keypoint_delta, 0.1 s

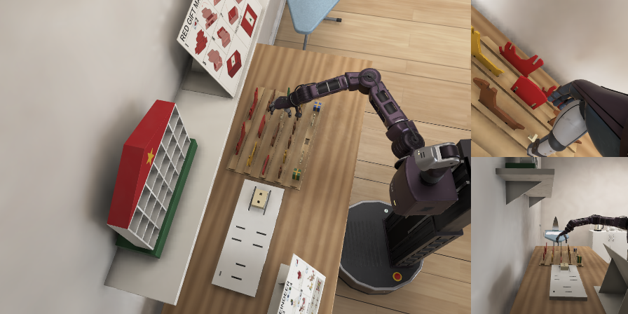R 77 1647 980, 0 100 0, -96 0 28, 70, tips 12 -2 104, 18 81 106, 4 81 105, -10 81 102, -24 82 89. Base. Camera 1794, -7 90 42, 100 8 0

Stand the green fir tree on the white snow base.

R517492561500499500501499501t499499500m500500500r500500500 B500500500
